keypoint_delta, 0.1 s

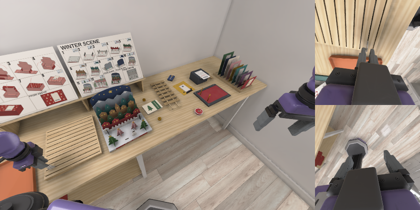R 372 341 215, 0 100 0, 99 0 -16, 94. L -526 610 192, 0 100 0, 49 0 -87, 13. Base. Camera 701, 0 74 68, 100 0 0

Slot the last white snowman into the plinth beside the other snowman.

R500500500 L500505501500499499500499499 B500500500
